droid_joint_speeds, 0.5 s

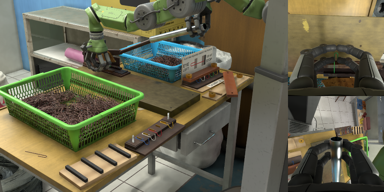R joints -42 -34 90 66 157 157 72, 226 145 281, -45 45 -77, -11 83 55, 0, tips 18 -6 146, 18 3 144, -18 4 145, -18 -4 145. L joints 18 38 17 36 34 -110 -142, 618 377 55, -1 2 -100, 94 35 0, 0, tips 18 7 130, 18 -6 130, -18 -10 131, -18 11 131. Torso joints 728. Base. Camera -819 983 621, 79 -46 -41, -51 -86 -1

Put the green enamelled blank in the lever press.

[0.00, 0.00, 0.00, 0.00, 0.00, 0.00, 0.00, 1.00, 0.000, 0.000, 0.000, 0.000, 0.000, 0.000, 0.000, 0.000, 0.000, 0.000, 0.000, 0.000, -0.08, 0.03, -0.04, -0.04, -0.03, 0.06, 0.06, 1.00, 0.000, 0.000, 0.000, 0.000, 0.000, 0.000, 0.000, 0.000, 0.000, 0.000, 0.000, 0.000, 0.000, 0.000, 0.000, 0.000]
